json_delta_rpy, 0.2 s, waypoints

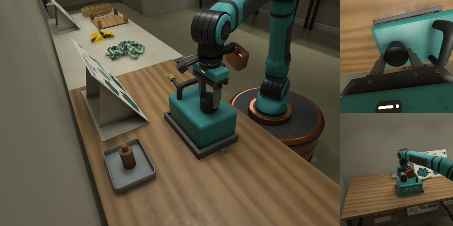R 783 104 161, 0 0 -100, -20 -98 0, 58. Camera 1247 487 583, -49 -62 -62, -74 67 -9

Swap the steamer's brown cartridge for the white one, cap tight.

{"arm": {"position": {"x": -0.3, "y": 0.0, "z": -1.3}, "rotation": {"roll": 0.0, "pitch": 0.1, "yaw": -11.0}, "grip": 0.44}}
